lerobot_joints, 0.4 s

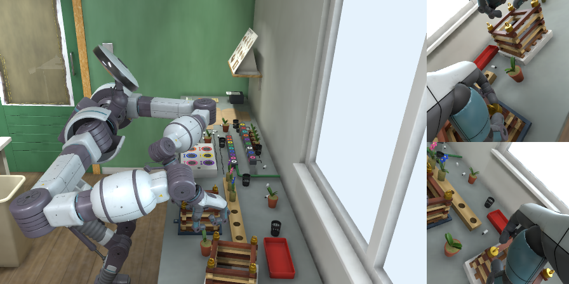R joints 147 101 -99 106 102 -69 -21, 564 -614 199, 0 -1 -100, 90 43 0, 21, tips 24 30 134, 25 87 135, 9 54 92. L joints 125 -10 -91 109 54 -88 89, 469 -385 119, 1 1 -100, -87 50 0, 8, tips 25 -37 133, 26 -77 135, 9 -54 82. Torso joints 337. Base. Camera 507 -1596 976, 5 91 -42, 100 -4 3
{"right_j1.pos": 146.5, "right_j2.pos": 101.2, "right_j3.pos": -99.3, "right_j4.pos": 106.4, "right_j5.pos": 101.9, "right_j6.pos": -69.0, "right_j7.pos": -20.8, "right_grip.pos": 17, "right_thumb_x.pos": 24.2, "right_thumb_y.pos": 29.6, "right_thumb_z.pos": 133.6, "right_index_x.pos": 25.1, "right_index_y.pos": 86.8, "right_index_z.pos": 135.3, "right_middle_x.pos": 8.8, "right_middle_y.pos": 54.4, "right_middle_z.pos": 92.4, "left_j1.pos": 125.0, "left_j2.pos": -9.6, "left_j3.pos": -91.1, "left_j4.pos": 108.6, "left_j5.pos": 53.8, "left_j6.pos": -87.9, "left_j7.pos": 89.2, "left_grip.pos": 7, "left_thumb_x.pos": 25.0, "left_thumb_y.pos": -37.5, "left_thumb_z.pos": 133.1, "left_index_x.pos": 26.3, "left_index_y.pos": -77.3, "left_index_z.pos": 135.0, "left_middle_x.pos": 8.6, "left_middle_y.pos": -54.5, "left_middle_z.pos": 82.4, "t1.pos": 337.5, "forward.pos": 0.0, "left.pos": 0.0, "turn_left.pos": 0.0}

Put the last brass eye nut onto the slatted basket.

{"right_j1.pos": 146.5, "right_j2.pos": 101.3, "right_j3.pos": -99.4, "right_j4.pos": 106.4, "right_j5.pos": 101.9, "right_j6.pos": -68.9, "right_j7.pos": -20.9, "right_grip.pos": 17, "right_thumb_x.pos": 24.3, "right_thumb_y.pos": 29.7, "right_thumb_z.pos": 133.6, "right_index_x.pos": 25.4, "right_index_y.pos": 87.5, "right_index_z.pos": 134.6, "right_middle_x.pos": 8.8, "right_middle_y.pos": 54.6, "right_middle_z.pos": 92.1, "left_j1.pos": 124.6, "left_j2.pos": -3.0, "left_j3.pos": -91.4, "left_j4.pos": 108.3, "left_j5.pos": 61.3, "left_j6.pos": -64.4, "left_j7.pos": 54.0, "left_grip.pos": 0, "left_thumb_x.pos": 25.2, "left_thumb_y.pos": -40.6, "left_thumb_z.pos": 132.2, "left_index_x.pos": 26.9, "left_index_y.pos": -73.5, "left_index_z.pos": 133.4, "left_middle_x.pos": 8.6, "left_middle_y.pos": -54.9, "left_middle_z.pos": 82.1, "t1.pos": 338.6, "forward.pos": 0.0, "left.pos": 0.0, "turn_left.pos": 0.0}
